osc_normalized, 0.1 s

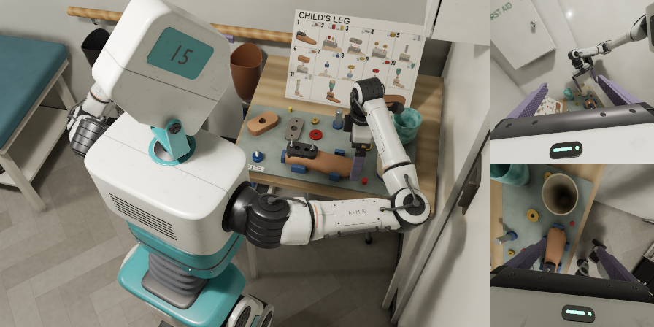R 461 -283 147, -1 2 -100, -92 -40 0, 128. L 416 102 390, 20 -98 -7, -94 -17 -31, 128. Base. Camera -400 -527 1285, 49 35 -80, 51 -86 -7

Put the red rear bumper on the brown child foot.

[0.008, 0.016, -0.003, -0.013, -0.002, -0.026, -1.00, 0.000, 0.000, 0.000, 0.000, 0.000, 0.000, -1.00, 0.000, 0.000, 0.000]
